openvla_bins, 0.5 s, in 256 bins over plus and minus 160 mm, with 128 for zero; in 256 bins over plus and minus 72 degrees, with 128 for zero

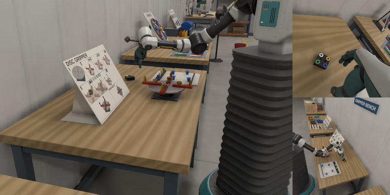R -47 -208 1620, -1 93 36, -24 -35 90, 64, tips 15 7 124, 24 86 126, 6 87 126, -10 40 66, -21 39 59. Base. Camera 1327, 1 -93 -36

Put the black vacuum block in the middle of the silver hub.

128 128 128 128 128 128 172 128 128 128 128 128 128 128 128 128 128 128 128 128 128 128 115 96 135
